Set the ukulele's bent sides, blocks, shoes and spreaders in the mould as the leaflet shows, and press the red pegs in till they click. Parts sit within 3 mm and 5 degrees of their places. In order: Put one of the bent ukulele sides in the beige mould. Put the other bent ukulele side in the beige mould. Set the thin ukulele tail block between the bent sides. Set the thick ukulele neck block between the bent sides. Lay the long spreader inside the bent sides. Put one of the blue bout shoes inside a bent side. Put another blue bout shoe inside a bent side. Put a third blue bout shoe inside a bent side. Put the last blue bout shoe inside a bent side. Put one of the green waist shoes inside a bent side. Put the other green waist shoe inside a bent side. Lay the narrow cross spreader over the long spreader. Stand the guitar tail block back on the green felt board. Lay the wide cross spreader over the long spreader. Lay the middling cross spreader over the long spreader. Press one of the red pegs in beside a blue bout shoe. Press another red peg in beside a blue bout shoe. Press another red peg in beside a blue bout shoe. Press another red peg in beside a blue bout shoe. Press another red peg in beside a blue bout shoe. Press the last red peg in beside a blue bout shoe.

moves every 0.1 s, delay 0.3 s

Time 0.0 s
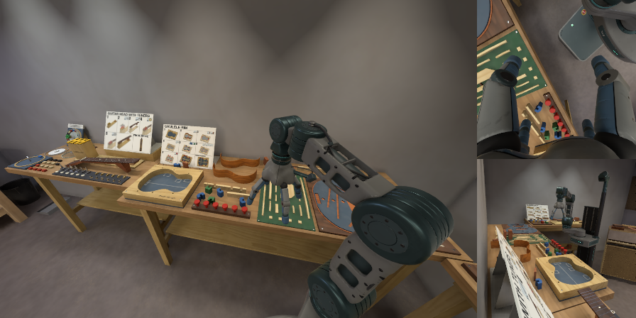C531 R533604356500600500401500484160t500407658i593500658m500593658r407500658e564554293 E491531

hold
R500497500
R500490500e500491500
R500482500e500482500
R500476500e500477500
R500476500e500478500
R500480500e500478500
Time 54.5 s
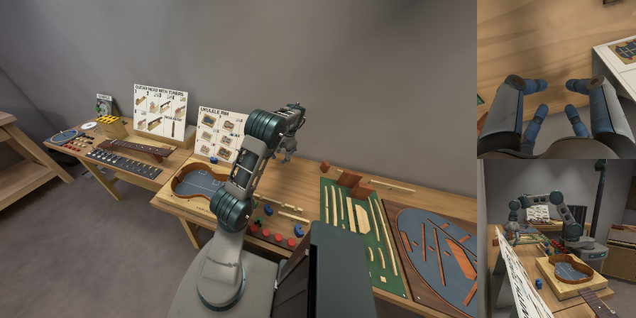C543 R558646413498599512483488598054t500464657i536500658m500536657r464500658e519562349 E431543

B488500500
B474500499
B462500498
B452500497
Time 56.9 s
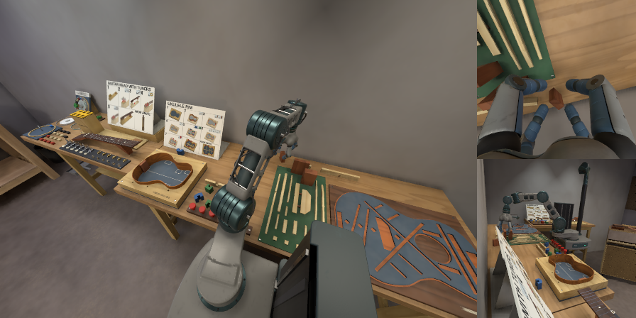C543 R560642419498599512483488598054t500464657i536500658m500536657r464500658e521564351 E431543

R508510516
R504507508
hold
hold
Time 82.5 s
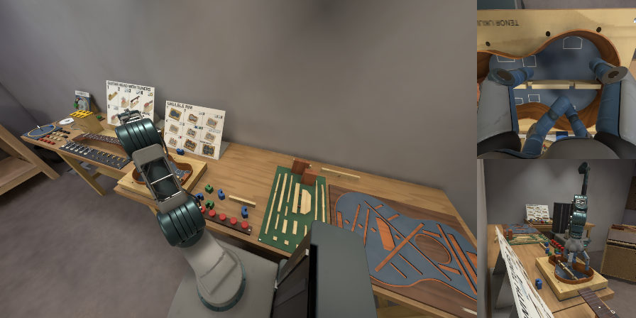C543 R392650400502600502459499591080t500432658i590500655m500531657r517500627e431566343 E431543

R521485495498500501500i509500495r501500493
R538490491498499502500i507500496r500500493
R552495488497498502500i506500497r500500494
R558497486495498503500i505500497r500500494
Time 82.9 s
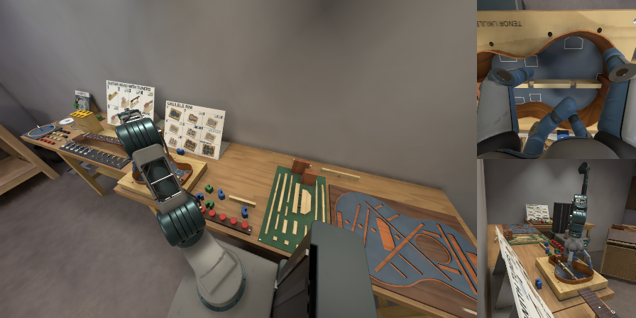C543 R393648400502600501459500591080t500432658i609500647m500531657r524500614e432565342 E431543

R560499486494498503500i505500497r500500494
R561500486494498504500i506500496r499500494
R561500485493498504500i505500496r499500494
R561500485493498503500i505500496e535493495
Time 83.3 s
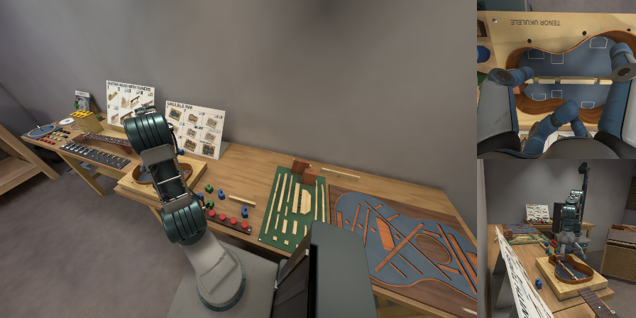C543 R412645395499600497457502590080t500432658i617500642m500531657r524500606e445557337 E431543

R561500486493497503500
R561500486494497504500
R561501486494498504500
R560501485494498503500
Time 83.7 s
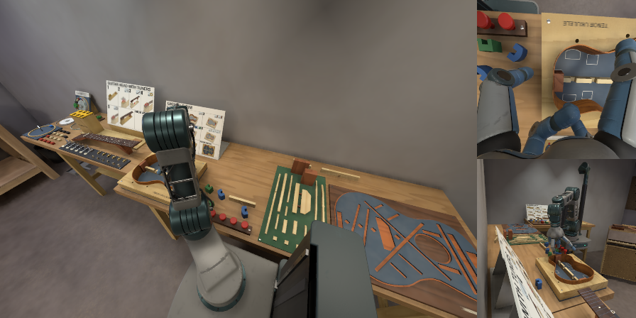C543 R437645389493599489454507589080t500432658i623500638m500531657r524500599e460553332 E431543

R558505486494498502500
R554511487495498502500
R540518491496499501500
R520523496
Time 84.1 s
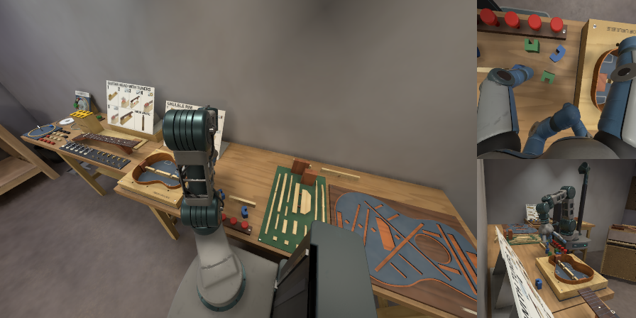C543 R463645382488597481450510586080t500432658i626500636m500531657r523500598e472551330 E431543

R505520499
R499510499
R500502500
hold
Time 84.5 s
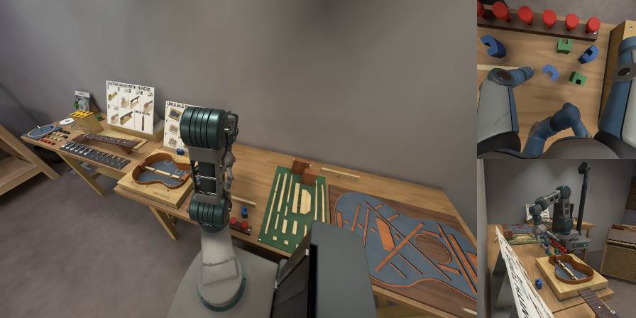C543 R479652378485596476449513585080t500432658i626500636m500531657r523500598e480551333 E431543

hold
hold
hold
Rm500493501
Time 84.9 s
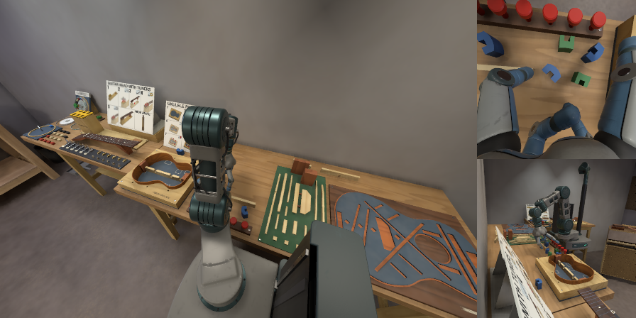C543 R479654378486596476449514585080t500432658i626500636m500531657r523500598e481552335 E431543

hold
Rm500493501
Rm500490499
Rm500489498
Rm500488497
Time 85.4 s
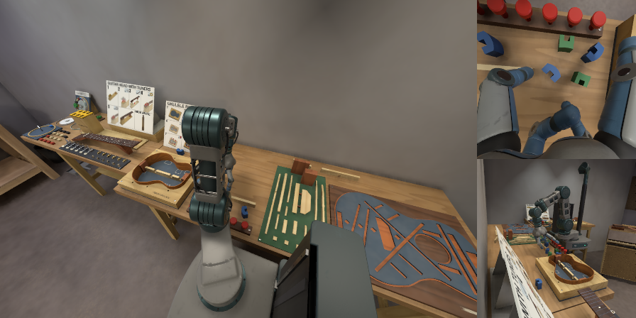C543 R479654378486596476449514585074t500432658i626500636m500525658r523500598e480552335 E431543

Rm500488496
Rm500488496
Rm500490496
hold
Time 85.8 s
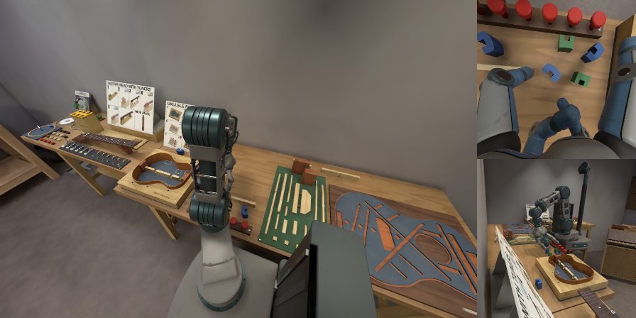C543 R479654378486596476449514585062t500432658i626500636m500513656r523500598e480552335 E431543

hold
R495505494
R490511489
R490518488
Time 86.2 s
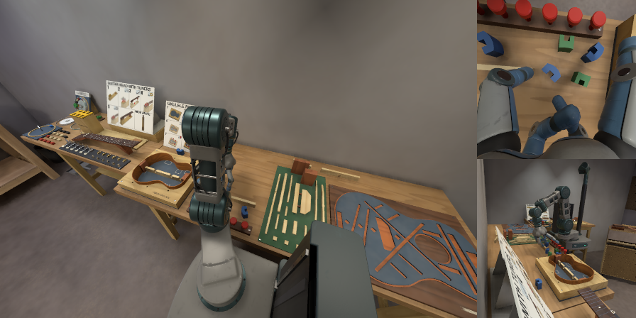C543 R479654378486596476449514585051t500432658i626500636m500502652r523500598e480552335 E431543

R493522492
R497522496
R498517499
R499509500
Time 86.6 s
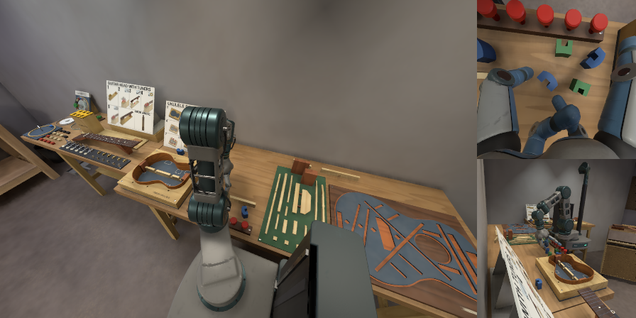C543 R476660375486596476449514585050t500432658i626500636m500501652r523500598e479552335 E431543

R500503500
hold
hold
hold
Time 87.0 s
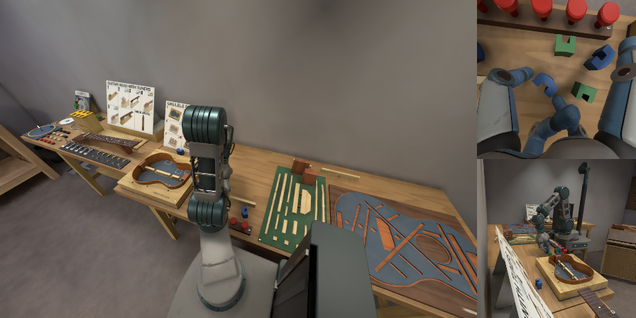C543 R475666374486596476449514585050t500432658i626500636m500501652r523500598e479553339 E431543

Rt500512500m500495495
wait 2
Rt500506500m500497497
Rt500508499m500495496
Rt500510499m500493494
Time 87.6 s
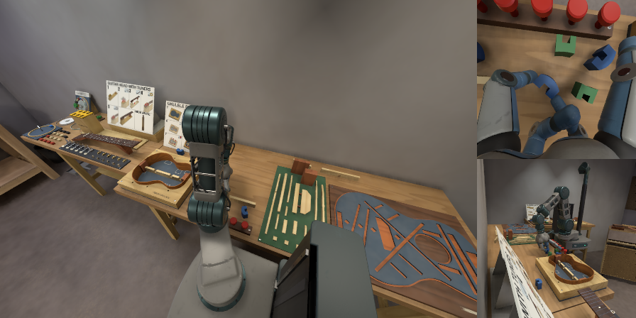C543 R475666374486596476449514585038t500441658i626500636m500498648r523500598e479553339 E431543

Rt500511498m500490493
Rt500511498m500488491
Rt500512498
hold
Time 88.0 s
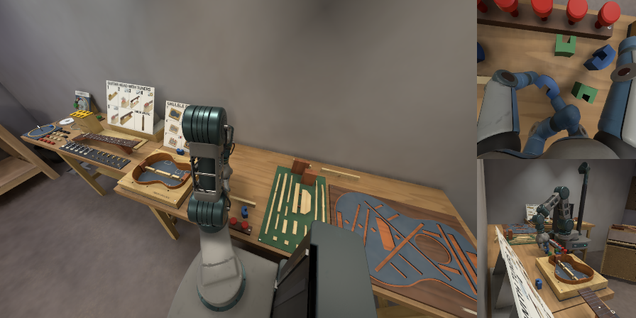C543 R475666374486596476449514585036t500443657i626500636m500499648r523500598e479553339 E431543

hold
R500488500
R499474500
R496458502500498500500
R489451506500496500500
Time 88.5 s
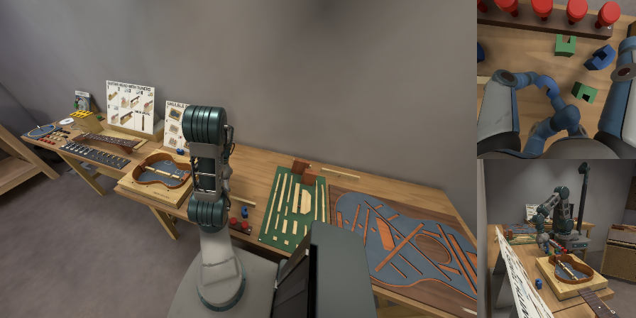C543 R475666374486596476449514585036t500444657i626500636m500499648r523500598e479553339 E431543

R473458516499492500500
R457471525498488500500
R446486530498485499500
R442496530499483499500
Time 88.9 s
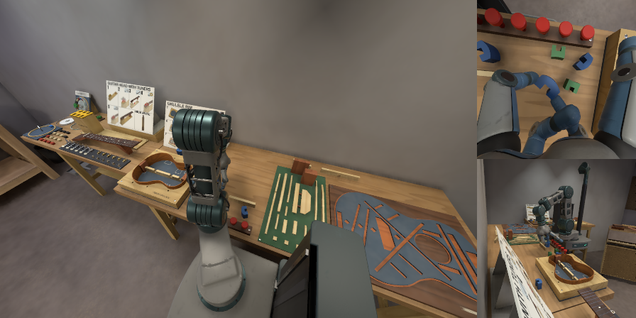C543 R472648376487596476446513583036t500444657i626500636m500499648r523500598e477551330 E431543

R438500523499482500500
R436501515499481500500
R435501501500481500500
R435502488500482500500
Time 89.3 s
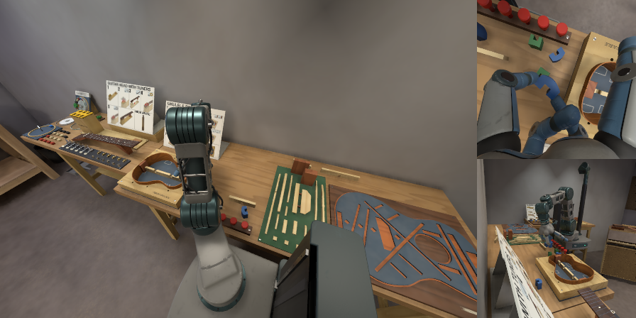C543 R451643388495596472429516568036t500444657i626500636m500499648r523500598e468554339 E431543

R438507478500483500500
R445515475500485499500
R462530481500489500500
R479541489500493500500
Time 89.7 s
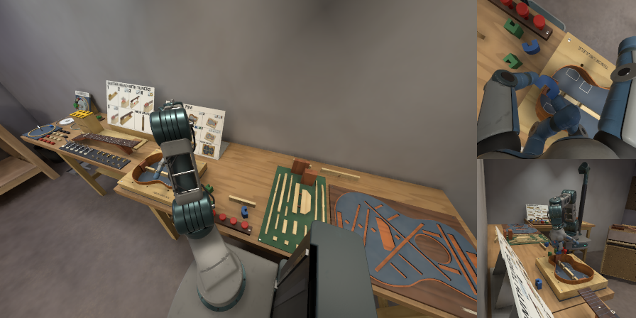C543 R424643387503595470414518547036t500444657i626500636m500499648r523500598e454559346 E431543

R493538496
R498527499500499500500
R500513500
R500504500
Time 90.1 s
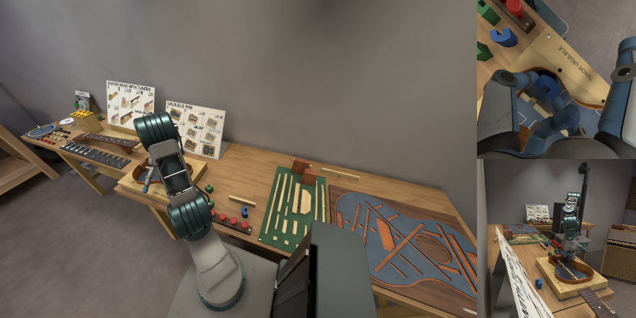C543 R410657380509595471408519534036t500444657i626500636m500499648r523500598e442562346 E431543

hold
hold
R501503497498500501500
R501506495496500501500
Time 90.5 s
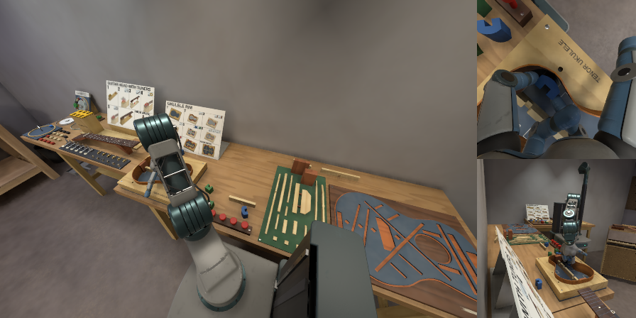C543 R410662380509595471408519534036t500444657i626500636m500499648r523500598e441564348 E431543

R501506495
R499504496
R499502497
R499501498
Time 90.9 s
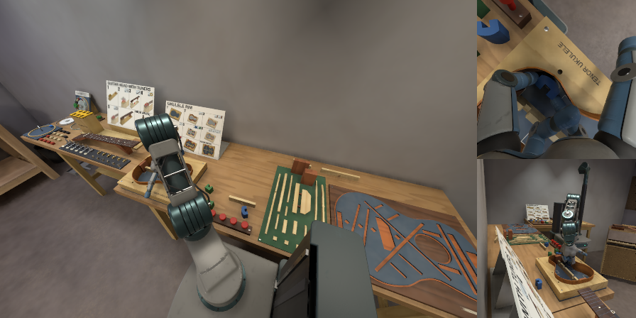C543 R410663379508594468408519533036t500444657i626500636m500499648r523500598e441565349 E431543

hold
R500501499
hold
hold
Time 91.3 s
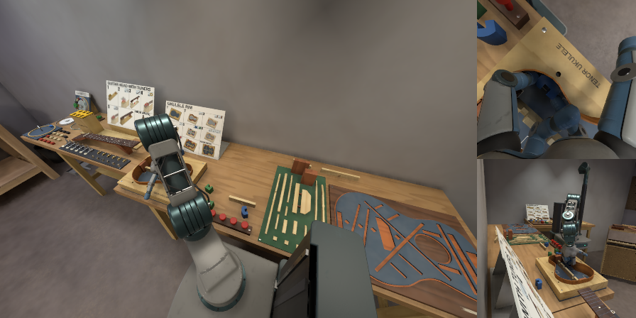C543 R410664377508594467408519533036t500444657i626500636m500499648r523500598e440565349 E431543

hold
Rt500496500m500507506
Rt500494500m500509507
Rt500493500m500511507
Rt500493500m500509506
Rt500493500m500501501
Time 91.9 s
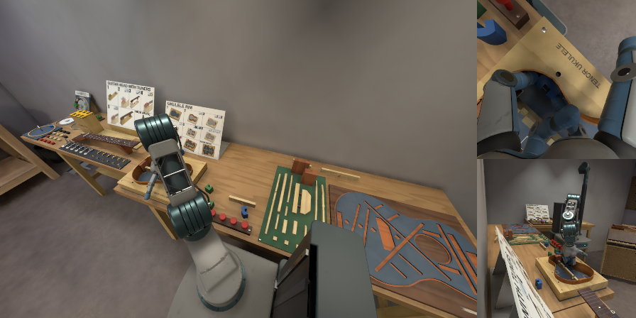C543 R410664378508594468408519533039t500443657i626500636m500501650r523500598e440565349 E431543

R501500499m500496498
hold
Rt500495501
Rt500496501m500498499
